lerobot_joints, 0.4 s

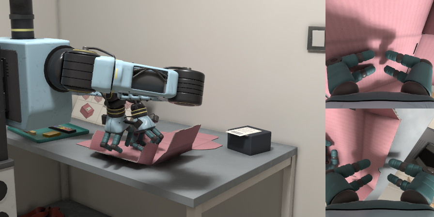R joints 78 37 -98 129 -117 78 76, 348 -50 50, 17 12 -98, -93 -31 -20, 31, tips 19 -24 109, 19 24 109, -19 24 109, -19 -24 109. L joints 67 15 -83 70 -100 67 -35, 521 -25 1, 2 -33 -94, 5 -94 33, 17, tips 19 17 109, 19 -17 109, -19 -17 109, -19 17 109. Torso joints 647. Base. Camera -595 -1122 485, 72 67 -20, 68 -73 0
{"right_j1.pos": 78.0, "right_j2.pos": 37.1, "right_j3.pos": -97.6, "right_j4.pos": 128.7, "right_j5.pos": -117.1, "right_j6.pos": 78.3, "right_j7.pos": 75.6, "right_grip.pos": 28, "right_thumb_x.pos": 18.6, "right_thumb_y.pos": -24.0, "right_thumb_z.pos": 108.9, "right_index_x.pos": 18.6, "right_index_y.pos": 23.5, "right_index_z.pos": 109.0, "right_middle_x.pos": -18.6, "right_middle_y.pos": 23.8, "right_middle_z.pos": 109.1, "right_ring_x.pos": -18.6, "right_ring_y.pos": -23.6, "right_ring_z.pos": 108.8, "left_j1.pos": 67.5, "left_j2.pos": 15.2, "left_j3.pos": -83.4, "left_j4.pos": 70.4, "left_j5.pos": -99.9, "left_j6.pos": 66.6, "left_j7.pos": -34.8, "left_grip.pos": 16, "left_thumb_x.pos": 18.6, "left_thumb_y.pos": 16.9, "left_thumb_z.pos": 109.1, "left_index_x.pos": 18.6, "left_index_y.pos": -16.8, "left_index_z.pos": 109.0, "left_middle_x.pos": -18.6, "left_middle_y.pos": -16.6, "left_middle_z.pos": 109.0, "left_ring_x.pos": -18.6, "left_ring_y.pos": 16.7, "left_ring_z.pos": 108.7, "t1.pos": 646.9, "forward.pos": 0.0, "left.pos": 0.0, "turn_left.pos": 0.0}

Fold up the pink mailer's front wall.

{"right_j1.pos": 72.7, "right_j2.pos": 25.0, "right_j3.pos": -102.5, "right_j4.pos": 125.5, "right_j5.pos": -134.2, "right_j6.pos": 87.2, "right_j7.pos": 101.9, "right_grip.pos": 28, "right_thumb_x.pos": 18.6, "right_thumb_y.pos": -24.0, "right_thumb_z.pos": 108.8, "right_index_x.pos": 18.6, "right_index_y.pos": 23.6, "right_index_z.pos": 108.9, "right_middle_x.pos": -18.6, "right_middle_y.pos": 23.8, "right_middle_z.pos": 109.0, "right_ring_x.pos": -18.6, "right_ring_y.pos": -23.6, "right_ring_z.pos": 108.7, "left_j1.pos": 66.5, "left_j2.pos": 15.2, "left_j3.pos": -83.7, "left_j4.pos": 69.7, "left_j5.pos": -100.1, "left_j6.pos": 65.3, "left_j7.pos": -35.4, "left_grip.pos": 23, "left_thumb_x.pos": 18.6, "left_thumb_y.pos": 16.9, "left_thumb_z.pos": 108.4, "left_index_x.pos": 18.6, "left_index_y.pos": -24.8, "left_index_z.pos": 115.0, "left_middle_x.pos": -18.6, "left_middle_y.pos": -32.5, "left_middle_z.pos": 118.0, "left_ring_x.pos": -18.6, "left_ring_y.pos": 17.2, "left_ring_z.pos": 108.8, "t1.pos": 646.2, "forward.pos": 0.0, "left.pos": 0.0, "turn_left.pos": 0.0}
